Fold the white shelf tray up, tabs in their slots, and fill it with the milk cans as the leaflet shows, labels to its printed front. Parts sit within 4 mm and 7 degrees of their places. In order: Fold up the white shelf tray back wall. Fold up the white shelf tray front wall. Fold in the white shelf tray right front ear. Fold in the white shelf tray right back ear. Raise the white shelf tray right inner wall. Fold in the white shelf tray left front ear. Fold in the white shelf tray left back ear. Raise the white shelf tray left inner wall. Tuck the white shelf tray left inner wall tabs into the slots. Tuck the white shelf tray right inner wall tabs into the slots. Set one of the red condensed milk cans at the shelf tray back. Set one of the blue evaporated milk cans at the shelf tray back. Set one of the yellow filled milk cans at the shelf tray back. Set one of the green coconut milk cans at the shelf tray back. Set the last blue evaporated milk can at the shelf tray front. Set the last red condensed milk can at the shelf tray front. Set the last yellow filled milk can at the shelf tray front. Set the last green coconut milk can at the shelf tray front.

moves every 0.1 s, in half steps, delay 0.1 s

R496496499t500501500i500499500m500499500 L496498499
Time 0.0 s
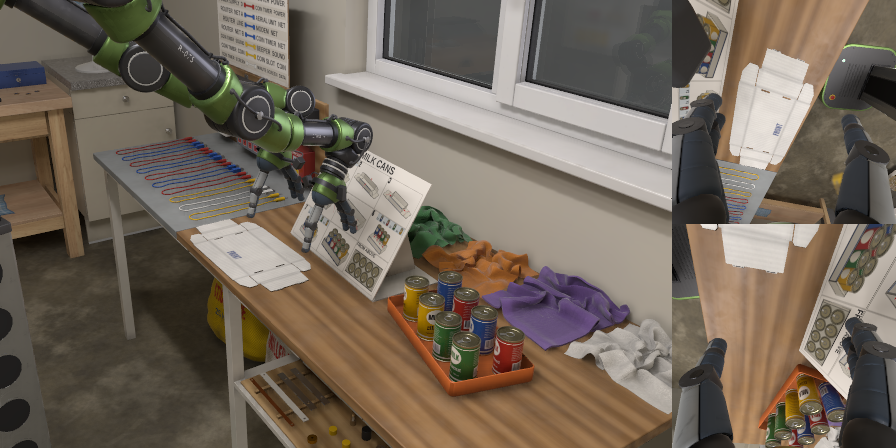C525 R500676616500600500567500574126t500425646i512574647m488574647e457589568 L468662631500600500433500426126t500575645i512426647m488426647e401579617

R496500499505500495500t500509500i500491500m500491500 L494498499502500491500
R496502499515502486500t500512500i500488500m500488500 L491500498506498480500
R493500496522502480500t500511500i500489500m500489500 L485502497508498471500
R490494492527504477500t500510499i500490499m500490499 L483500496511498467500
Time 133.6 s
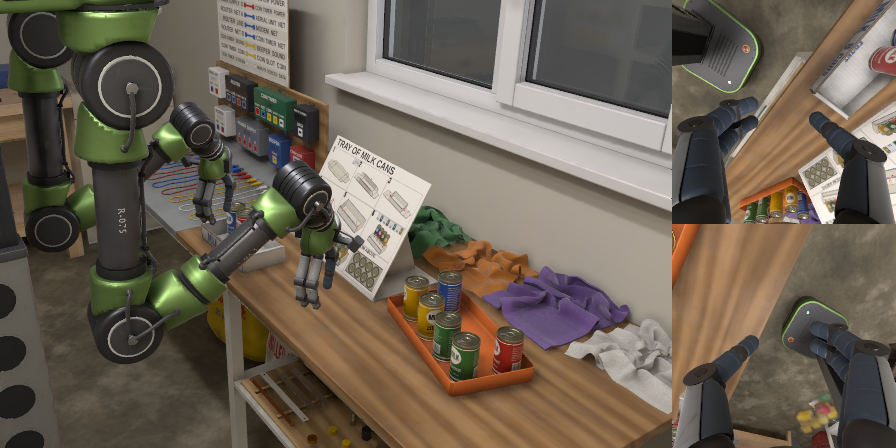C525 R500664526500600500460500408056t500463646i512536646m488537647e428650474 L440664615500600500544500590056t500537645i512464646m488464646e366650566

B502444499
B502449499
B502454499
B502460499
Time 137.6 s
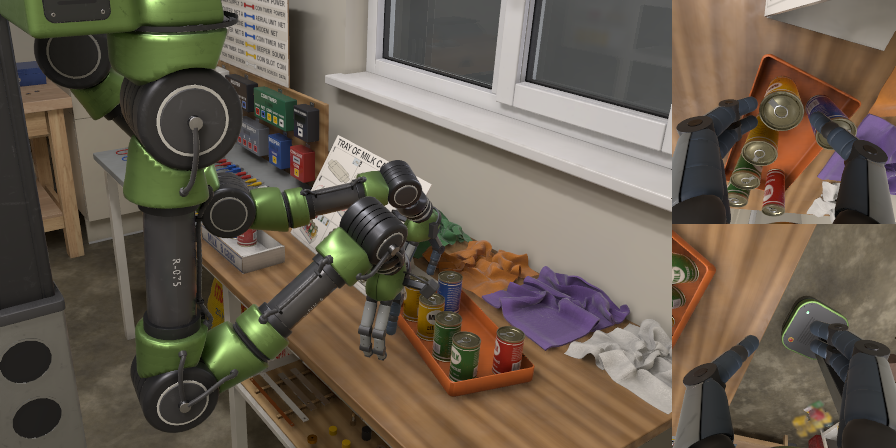C525 R523664493500600500459500409056t500463646i512536646m488537647e448650445 L548686588500600500579500561057t500538645i512463646m488463646e451632555

L498522500
hold
hold
hold
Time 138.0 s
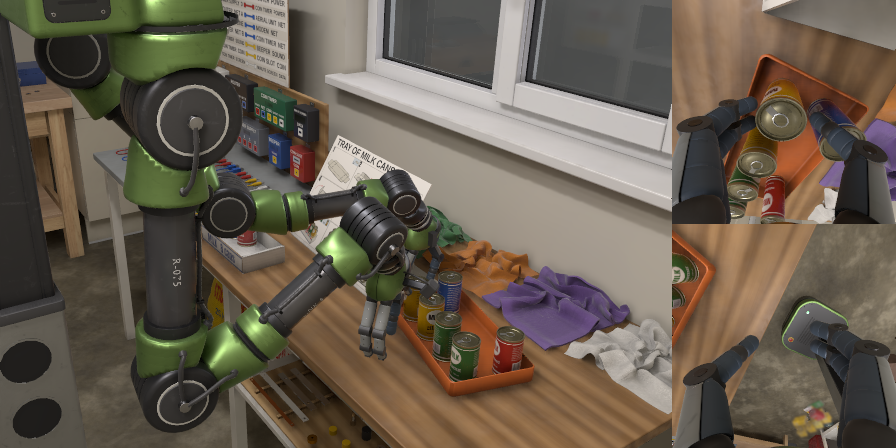C525 R523664493500600500459500409056t500463646i512536646m488537647e448650445 L549689588500600500579500561057t500538645i512463646m488463646e451632555

hold
hold
hold
L498496499
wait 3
Rt500499500i500501500 Lt500496500i500504500m500504500
Lt500489500i500511500m500511500
Lt500496500i500503500m500503500
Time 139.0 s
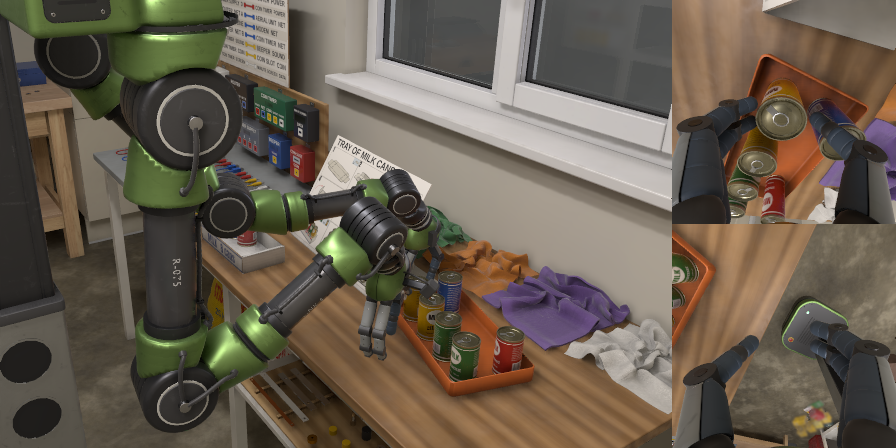C525 R523664493500600500459500409057t500463646i512536646m488537647e448650445 L549689587500600500579500561055t500536645i512465646m488464646e451632555

Ri500501500 Lt500491498i500507499m500507499
Lt500486496i500510498m500511498
Lt500484496i500511498
R500500502 L498494500t500483496i500514497m500515497
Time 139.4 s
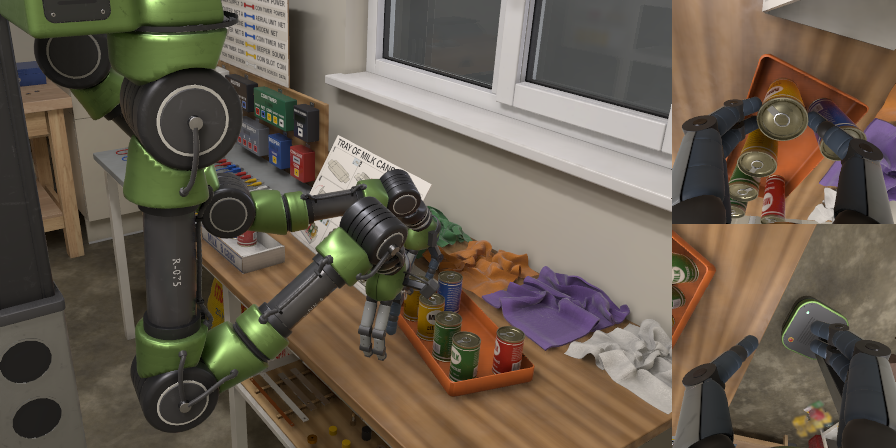C525 R523664494500600500459500409058t500462646i512537646m488537647e448650445 L549689587500600500579500561047t500532644i512468646m488467646e451632555

R519504518 L498472500
R542508539500498500500 L498444500
R566514562 L498408500i500514497
R587520580500496500500 L496382501500498500500
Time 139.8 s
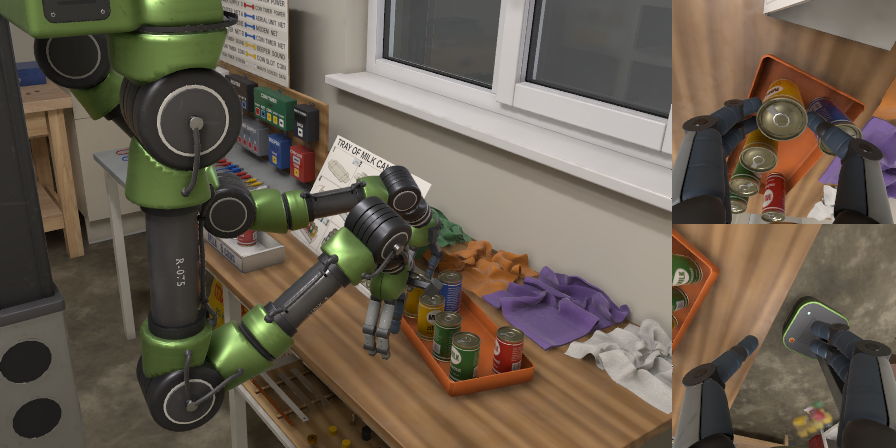C525 R527665497499600500460500408058t500462646i512537646m488537647e455651448 L548684588500600500579500561046t500531644i512468646m488468646e451632555

R597522590 L478368503500490500500
R605522596 L454372507500480500500
R605522598501498498500 L411410515500462500500
R605522598 L372452522500444500500
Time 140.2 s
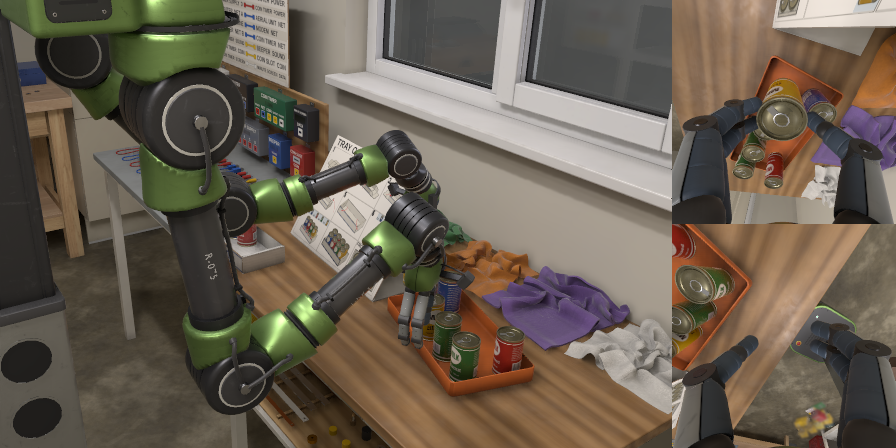C525 R544669512499600500461499408058t500462646i512537646m488537647e472649458 L545664588501600500575500566046t500531644i512469646m488468646e449633555

R598522592 L344486527499430502500
R587520582 L334498527499424502500
R571516567 L334502527500420502500
R555512551 L336502526500420502500
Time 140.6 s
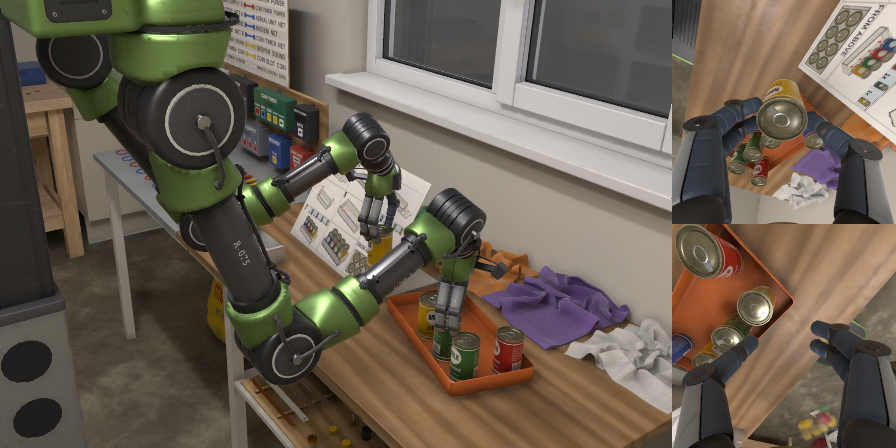C525 R560673527499600500462499408058t500462646i512537646m488537647e486644468 L520661593501600499545500589046t500531644i512469646m488468646e435641553

R534506531 L346502526500424502500
R516502515 L358502523500428502500
L383502519500440502500
L407502514500452502500
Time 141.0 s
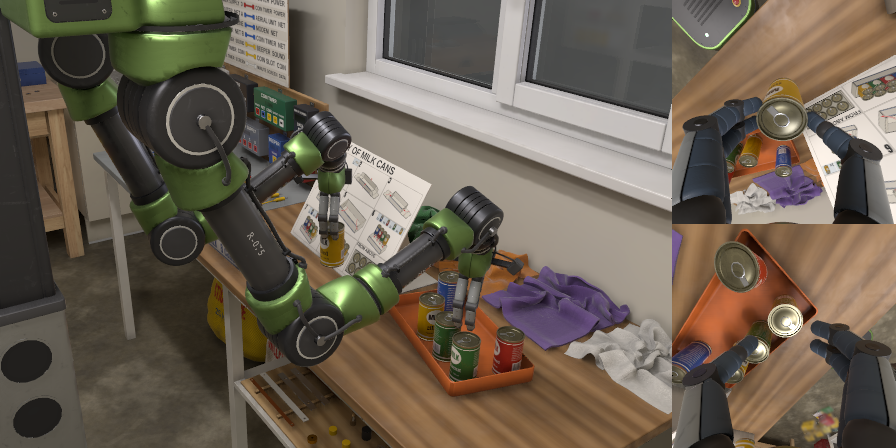C525 R566674532500600500462500408058t500462646i512537646m488537647e490642470 L496661597501600500504500600046t500531644i512469646m488468646e422646552

L442502507500470502500
L470500505
L490500500500494502500
hold
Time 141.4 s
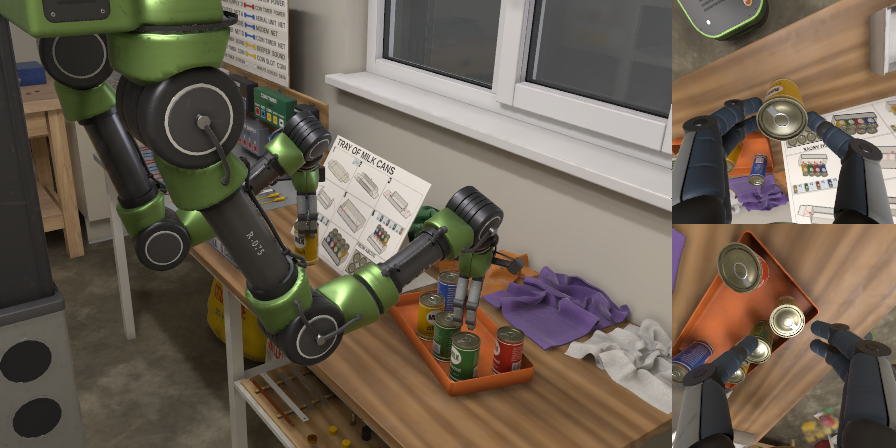C525 R566674532500600500462500408058t500462646i512537646m488537647e490642470 L487661599501600500487500599046t500531644i512469646m488468646e419647551

L498498499
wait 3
R500498498
hold
hold
R497518497500498500500
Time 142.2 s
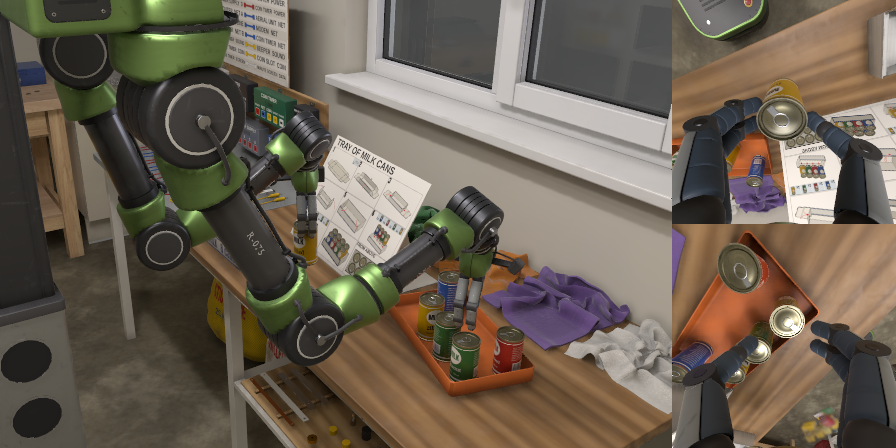C525 R566674532500600500462500408058t500462646i512537646m488537647e490642470 L487661599500600500487500599046t500531644i512469646m488468646e419647551

R495540497500496500500
R495560497
R497566497
R497562497500498498500
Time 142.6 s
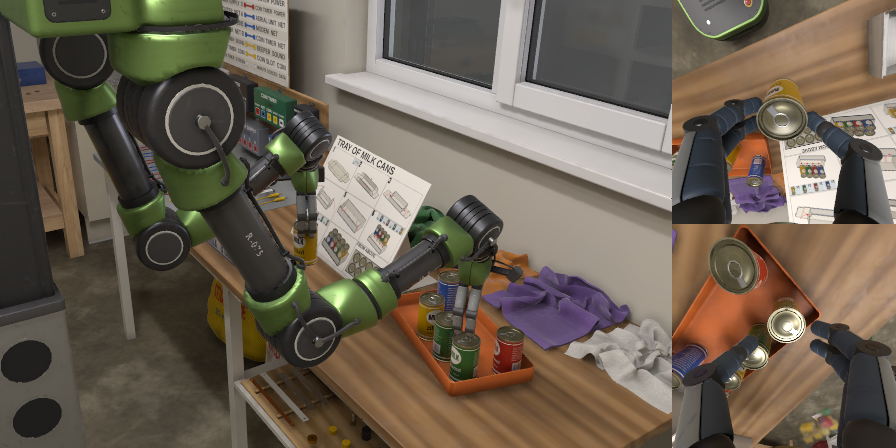C525 R566681532500600500463500407058t500462646i512537646m488537647e488643469 L487661599500600500487500599046t500531644i512469646m488468646e419647551

R498552499
R498534499
hold
hold
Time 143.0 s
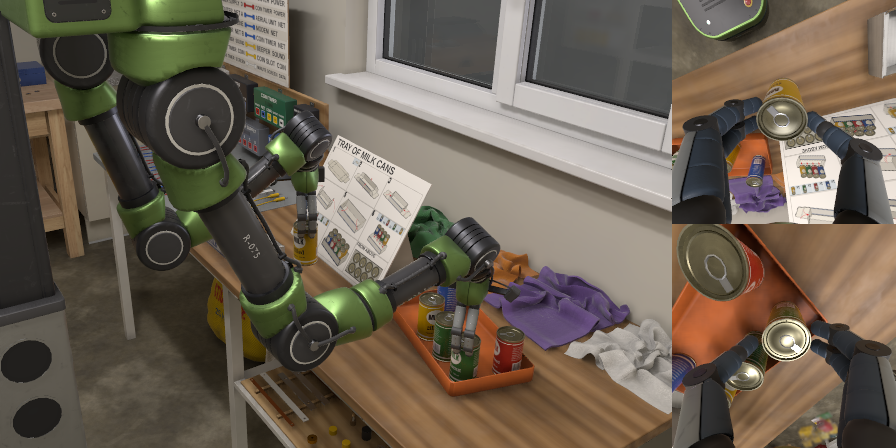C525 R566689532500600500464500407058t500462646i512537646m488537647e487643469 L487661599500600500487500599046t500531644i512469646m488468646e419647551

hold
hold
Rt500509500i500492500m500491500
Rt500502499i500499500m500498499
Rt500508498i500494499m500494499
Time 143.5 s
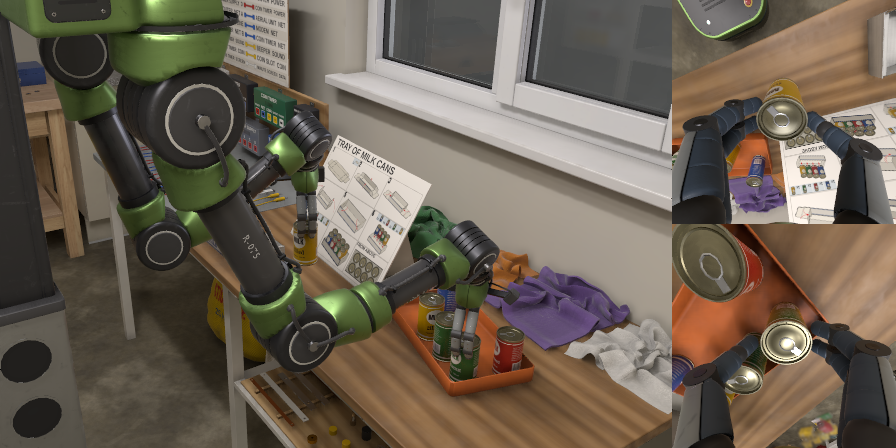C525 R566689532500600500464500407052t500466646i512535646m488534647e487643469 L487661599500600500487500599046t500531644i512469646m488468646e419647551

Rt500512497i500491499m500490498
Rt500517496i500487498m500487498
Ri500488498m500487497
R498486499t500517496i500486497m500485497
R498464499
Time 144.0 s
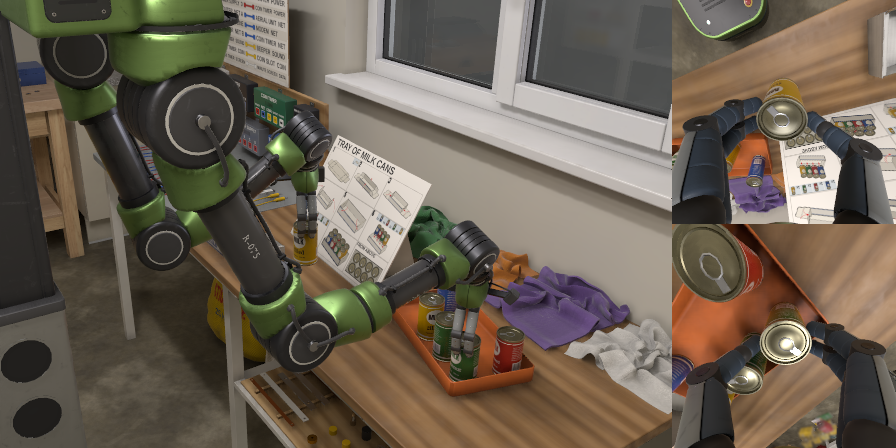C525 R566689532500600500464500407046t500468645i512532646m488532646e487643469 L487661599500600500487500599046t500531644i512469646m488468646e419647551

R498432500
R498404500
R495382497
R490368492
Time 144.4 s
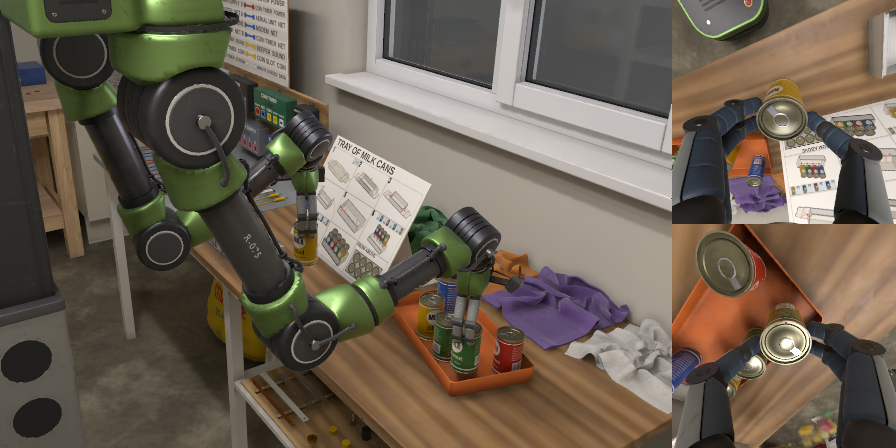C525 R566678532501600500464500407046t500469645i512532646m488532646e489642470 L487661599500600500487500599046t500531644i512469646m488468646e419647551

R471382472500502500500
R439420440500504502500
R412462414499506502500
R398486399
